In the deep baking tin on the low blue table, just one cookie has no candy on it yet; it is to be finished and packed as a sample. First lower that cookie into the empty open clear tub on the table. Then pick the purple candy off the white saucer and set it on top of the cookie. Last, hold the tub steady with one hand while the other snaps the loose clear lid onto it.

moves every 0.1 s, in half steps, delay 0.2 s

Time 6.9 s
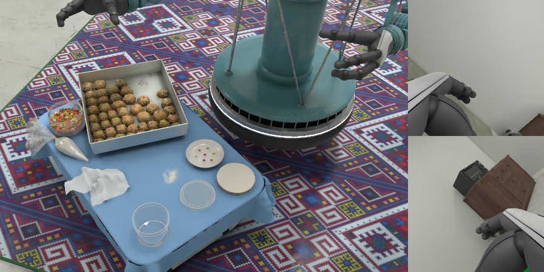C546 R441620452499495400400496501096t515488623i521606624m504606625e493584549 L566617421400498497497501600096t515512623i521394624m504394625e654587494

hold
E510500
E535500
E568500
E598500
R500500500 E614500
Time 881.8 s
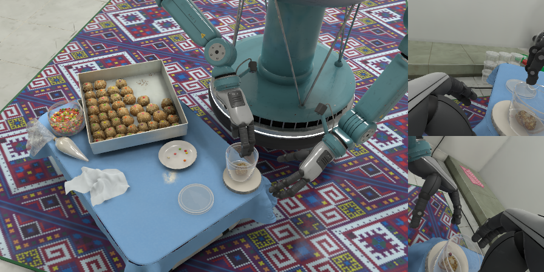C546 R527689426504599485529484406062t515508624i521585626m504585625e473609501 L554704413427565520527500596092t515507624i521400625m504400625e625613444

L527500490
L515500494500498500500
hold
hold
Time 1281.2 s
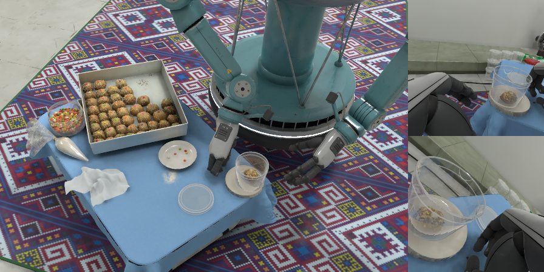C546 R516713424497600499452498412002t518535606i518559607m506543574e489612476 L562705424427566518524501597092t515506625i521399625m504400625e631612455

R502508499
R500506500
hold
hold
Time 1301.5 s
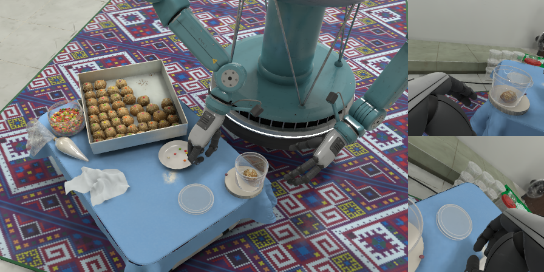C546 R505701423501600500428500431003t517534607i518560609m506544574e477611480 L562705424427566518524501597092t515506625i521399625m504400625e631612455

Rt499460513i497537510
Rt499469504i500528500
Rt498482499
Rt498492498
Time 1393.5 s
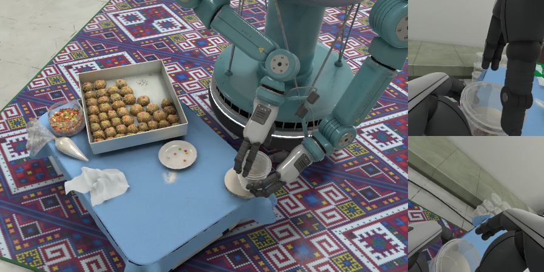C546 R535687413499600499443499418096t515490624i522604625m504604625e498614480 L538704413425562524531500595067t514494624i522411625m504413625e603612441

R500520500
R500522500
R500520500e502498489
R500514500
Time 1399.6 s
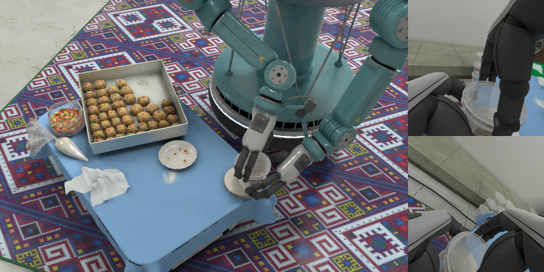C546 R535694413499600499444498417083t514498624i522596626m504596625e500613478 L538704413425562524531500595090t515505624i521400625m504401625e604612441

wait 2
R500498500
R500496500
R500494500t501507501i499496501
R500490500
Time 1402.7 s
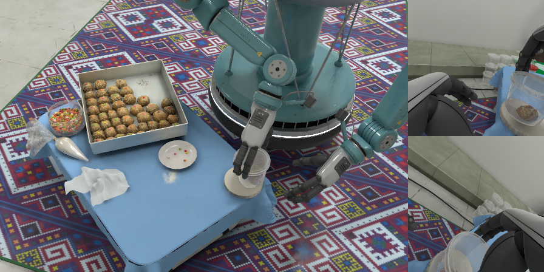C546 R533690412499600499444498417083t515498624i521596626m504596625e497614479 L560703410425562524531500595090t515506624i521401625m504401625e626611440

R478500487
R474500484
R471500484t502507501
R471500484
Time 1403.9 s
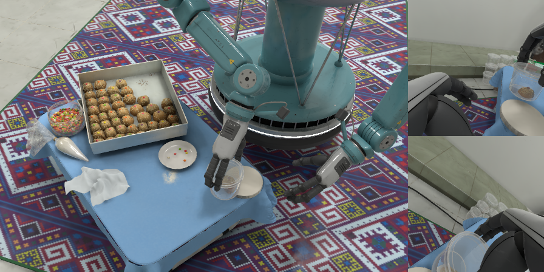C546 R516690403499600499444498417083t516498624i521596626m504596625e488612476 L560703410425562524531500595090t515506624i521401625m504401625e626611440

R468500484
R470500482
R470500482
R468500484
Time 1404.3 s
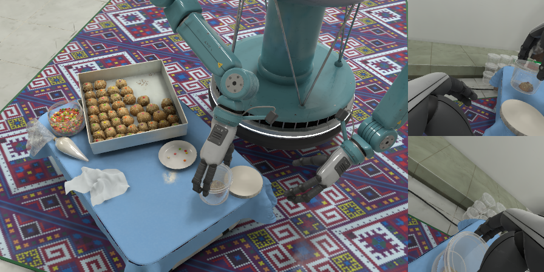C546 R510690399499600499444498417083t515498624i521596626m504596625e484611474 L560703410425562524531500595090t515506624i521401625m504401625e626611440

R468502484
R470504482
R470504482
R468504484
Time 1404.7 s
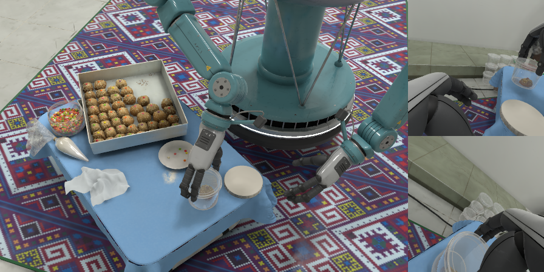C546 R503690395499600499444498417083t515498624i521596626m504596625e481610472 L560703410425562524531500595090t515506624i521401625m504401625e626611440

R468504484
R470504482
R470506482
R470506482
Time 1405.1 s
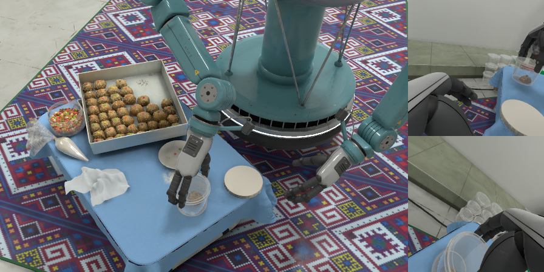C546 R496691392499600499444498417083t515498624i521596626m504596625e479609470 L560703410425562524531500595090t515506624i521401625m504401625e626611440

R468506484
R468506484
R470506482
R470506482
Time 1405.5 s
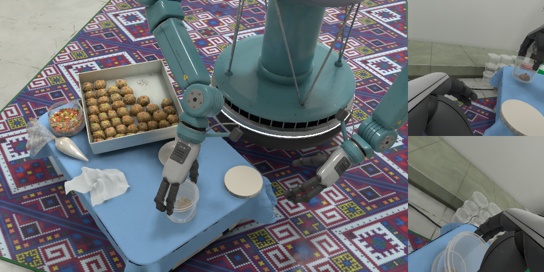C546 R490693388499600499444498417083t515498624i521596626m504596625e478607467 L560703410425562524531500595090t515506624i521401625m504401625e626611440

R471508484t499507501
R474506484
R476504488
R477504489
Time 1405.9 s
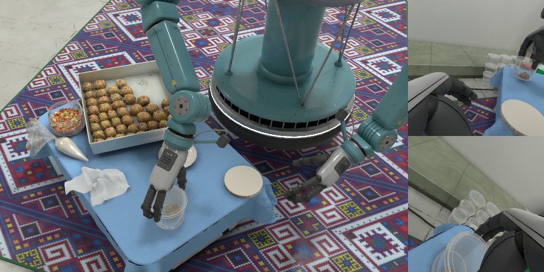C546 R483694385499600499444498417083t515498624i521596626m504596625e478606463 L560703410425562524531500595090t515506624i521401625m504401625e626611440

R480504490
R486502491
R489502495
R492502496
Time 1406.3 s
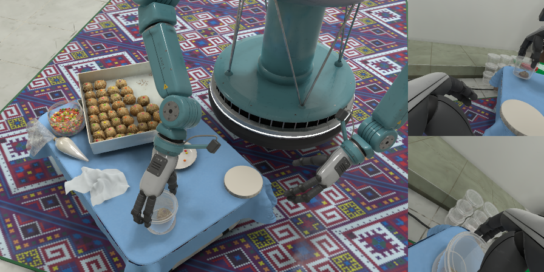C546 R479695382499600499444498417083t515498624i521596626m504596625e478605461 L560703410425562524531500595090t515506624i521401625m504401625e626611440

hold
hold
hold
R500500500500502500500
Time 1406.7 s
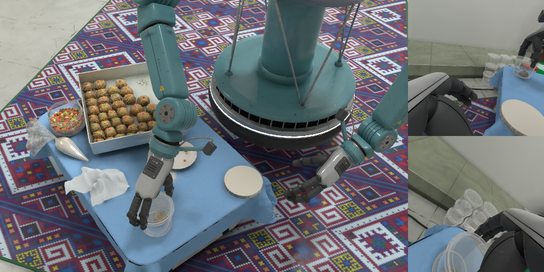C546 R478695382499600499444498417083t515498624i521596626m504596625e478605460 L560703410425562524531500595090t515506624i521401625m504401625e626611440

R500502500
R500504500
hold
R502502499
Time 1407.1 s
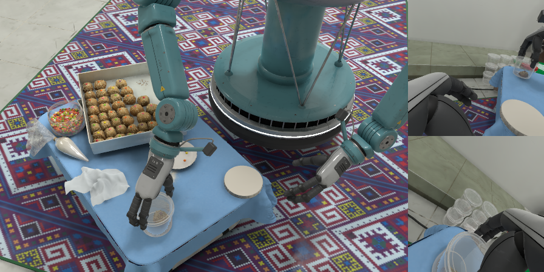C546 R478696382499600499443498418083t515498624i521596626m504596625e478605460 L560703410425562524531500595090t515506624i521400625m504401625e626611440

R502502499
R500504500
hold
hold
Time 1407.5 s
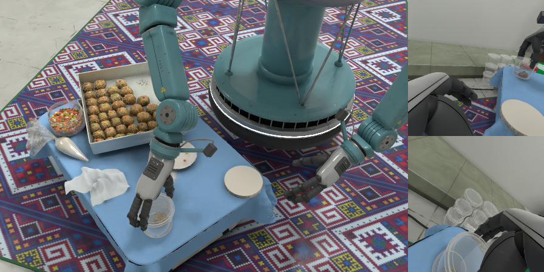C546 R478696382499600499443498418083t515498624i521596626m504596625e479605459 L560703410425562524531500595090t515506624i521401625m504401625e626611440

R500502500
hold
hold
hold
hold
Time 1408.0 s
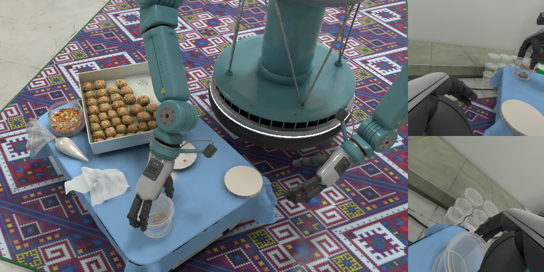C546 R478697382499600499443498418083t515498624i521596626m504596625e479605459 L560703410425562524531500595090t515506624i521401625m504401625e626611440

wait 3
R500502500
hold
Rt501506501
hold
hold
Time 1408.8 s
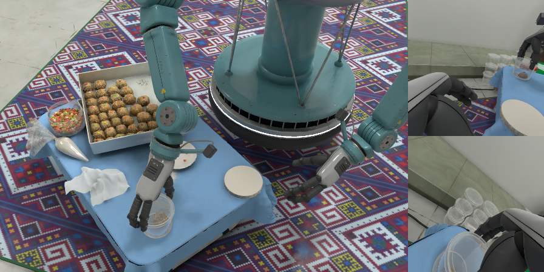C546 R478697382499600498443498418083t515498624i521596626m504596625e480605459 L560703410425562524531500595090t515506624i521401625m504401625e626611440

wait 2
Rt500505501i500497501m500498501
Rt500504500i500498500m500499500
Rt500503500
Ri500499500
Rt500502501m500499500
hold
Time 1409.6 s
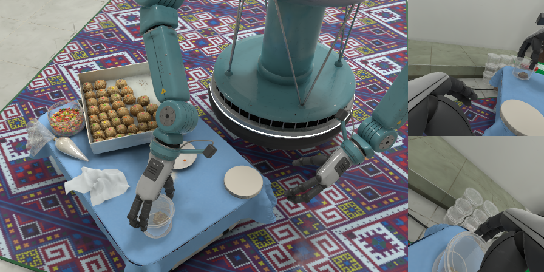C546 R478697382499600499443498418085t515497625i521596626m504596625e480605459 L560703410425562524531500595090t515506624i521401625m504401625e626611440

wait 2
Rt500502500i500499500m500499500
Rt500501500m500499500
Rt500499500i500501500m500501500
Rt500498500i500502500m500502500
Rt500498500i500503500m500503500
Rt500497500i500503500m500503500
Rt500495499i500505499m500506500
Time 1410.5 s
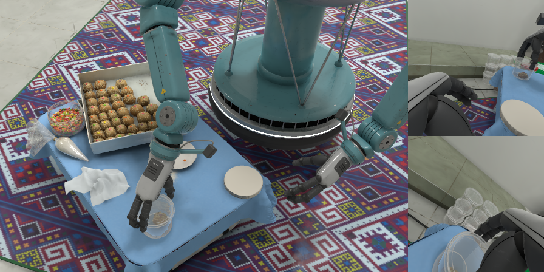C546 R478697382499600499443498418090t515494624i522599625m504598625e480605459 L560703410425562524531500595090t515506624i521401625m504401625e626611440

hold
Rm500504500
Ri500502500
hold
hold
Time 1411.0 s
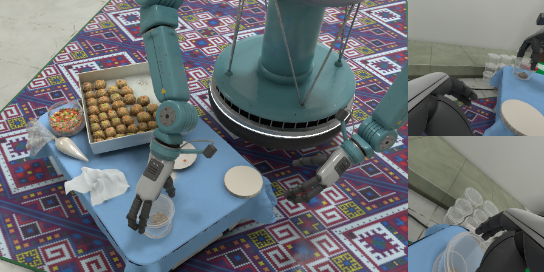C546 R478697382499600499443498418096t515490624i522604625m504604625e480605459 L560703410425562524531500595090t515506624i521401625m504401625e626611440

hold
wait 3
R500496500
R500492500
R500486500e481496504
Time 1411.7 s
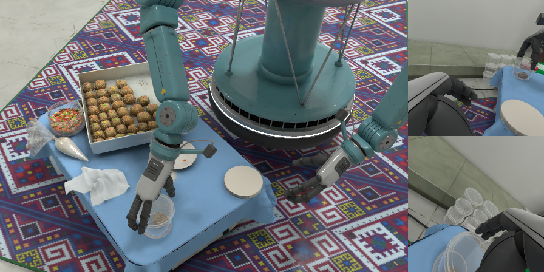C546 R478697382499600499443498418096t515490624i522604625m504604625e479605459 L560703410425562524531500595090t515506624i521401625m504401625e626611440

R500476500
R500458500
R500446507502502499500
R506444528502510499500
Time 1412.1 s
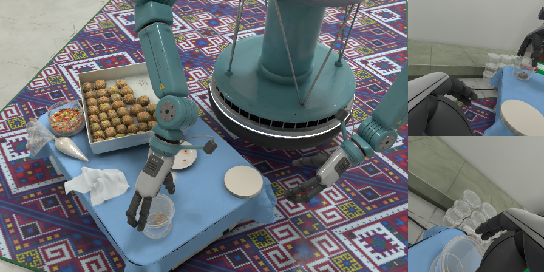C546 R478691382499600498443498418096t515490624i522604625m504604625e474604462 L560703410425562524531500595090t515506624i521401625m504401625e626611440

R513454555502518499500
R516472573502524499500
R517488581502528499500
R518500586502530499500e503514555
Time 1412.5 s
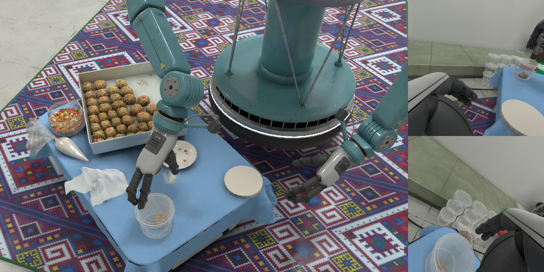C546 R480682391500600499434499425096t515490624i522604625m504604625e468606472 L560703410425562524531500595090t515506624i521401625m504401625e626611440

R517508584501530502500e509512550
R514518577501532502500e519514543
R514526569502536499500e527516537
R511530566502536499500e531514532
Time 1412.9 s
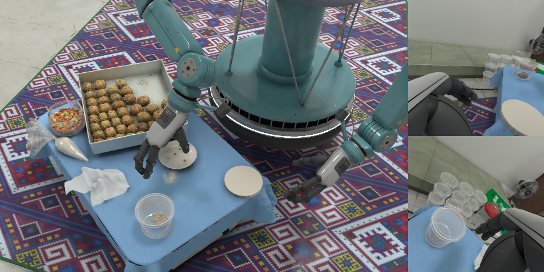C546 R483683409500600500419500441096t515490624i522604625m504604625e470608484 L560703410425562524531500595090t515506624i521401625m504401625e626611440

R509532563500536500500e533512528
R509534563501534502500e533510525
R510534562501534502500e534510522
R510530557500532500500
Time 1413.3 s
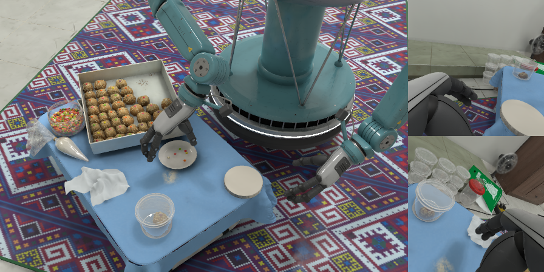C546 R486690422500600500406500465096t515490624i522604625m504604625e477611490 L560703410425562524531500595090t515506624i521401625m504401625e626611440

R507526550500530500500
R506520538500522500500
R503514525500514500500
R501506512
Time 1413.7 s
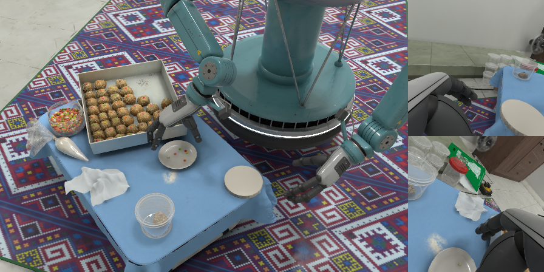C546 R487695433500600500401500485096t515490624i522604625m504604625e482613494 L560703410425562524531500595090t515506624i521401625m504401625e626611440

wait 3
Rt500497499i500504498m500502499
Rt499488495i500513494m500509496
Rt499481490i499519489m500514492
Rt502478485i500523484m500521486
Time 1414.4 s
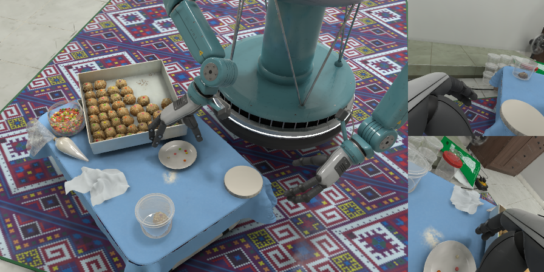C546 R487696435500600500401500488096t515488623i522605624m504605625e483613495 L560703410425562524531500595090t515506624i521401625m504401625e626611440

Rt499485488m500515489
Rt500492492i500510489m500513490
Rt500497496i500504495
Ri500502498
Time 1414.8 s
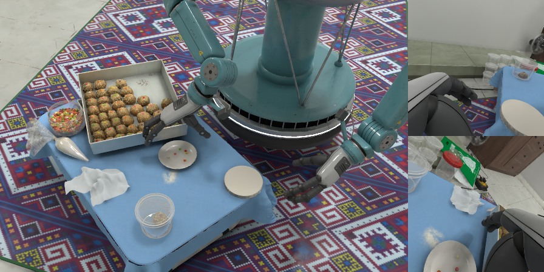C546 R487696435500600500401500488096t515466609i521627610m504625612e483613495 L560703410425562524531500595090t515506624i521401625m504401625e626611440

R500502500t500503503i500497503m500497503
R500506500500502500500t500509508i500491508m500490508
R500510500t500512509i500487510m500488510
R500516500t500511507i500493505m500490508
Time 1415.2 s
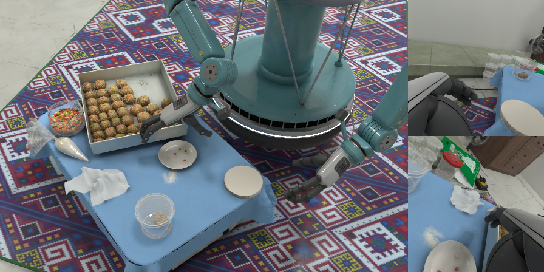C546 R487696435500600500401500488096t515466608i521628609m504629610e483613494 L560703410425562524531500595090t515506624i521401625m504401625e626611440

R498520501i500494504m500495504
R500522500t500501501i500497501m500499499
R500524500t500505502i500489504m500496500
R500522500t500495497i500499501m500499501
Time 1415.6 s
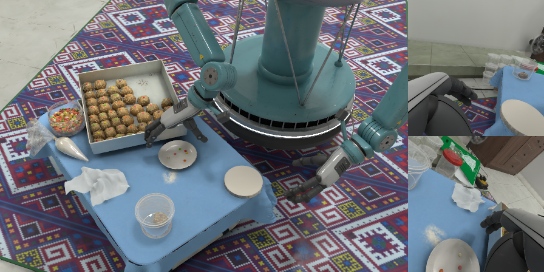C546 R487700435500600500401500488096t515478617i521618617m504617619e485613493 L560703410425562524531500595090t515506624i521401625m504401625e626611440

R500520500t500499500
R500516500t500504502i500501500m500500501
R500514500t501519507i500489504m500494501
Rt500501500i500501500m500501500
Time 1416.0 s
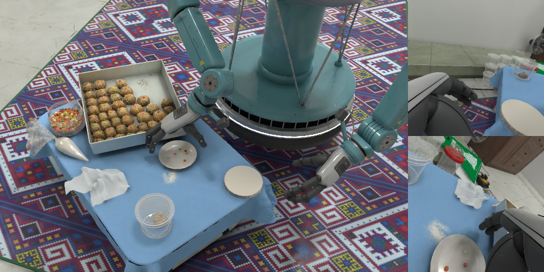C546 R487704435500600500401500488096t515476616i521616618m504616619e487613491 L560703410425562524531500595090t515506624i521401625m504401625e626611440

Rt500495498i500504499m500502500
hold
R500500500
R500502500
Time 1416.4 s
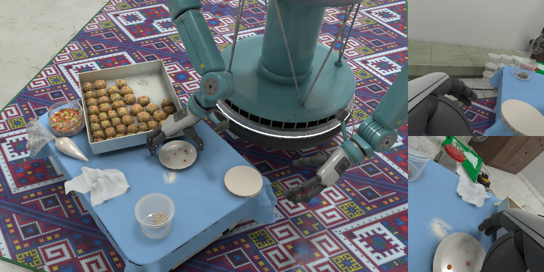C546 R487706435500600500401500488096t515481619i521615619m504616620e487613490 L560703410425562524531500595090t515506624i521401625m504401625e626611440

R500510500
R500518500501498502500
R500522500
R500520500500500500500
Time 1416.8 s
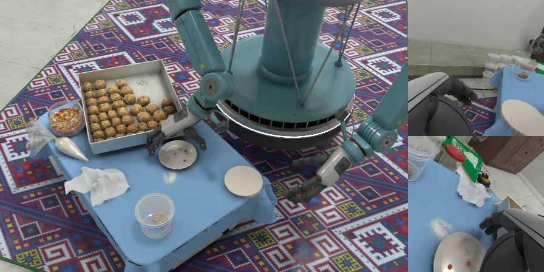C546 R487707435500600500401500488096t515478618i521616619m504617620e489614489 L560703410425562524531500595090t515506624i521401625m504401625e626611440

R500516500
R500510500
R506506501
R510502500
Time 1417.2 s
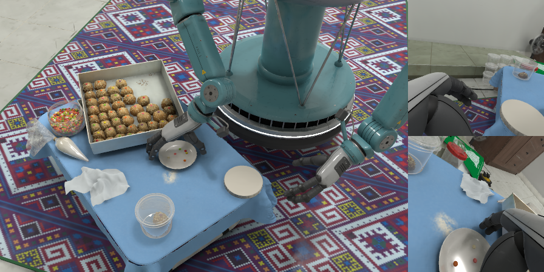C546 R487711435500600501401500488096t515478618i521616619m504617620e491614486 L560703410425562524531500595090t515506624i521401625m504401625e626611440

R510500500
R508500501
R508500501
R508500501
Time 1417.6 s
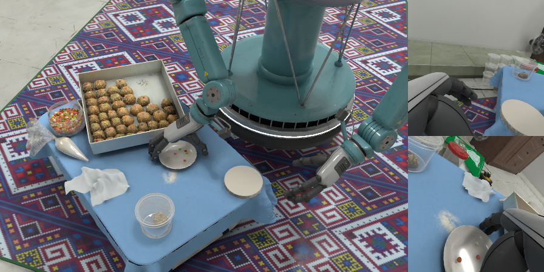C546 R489711435500600500401500488096t515478618i521616619m504617620e492614486 L560703410425562524531500595090t515506624i521401625m504401625e626611440

R508500501
R508500501
R510500500
R511500502
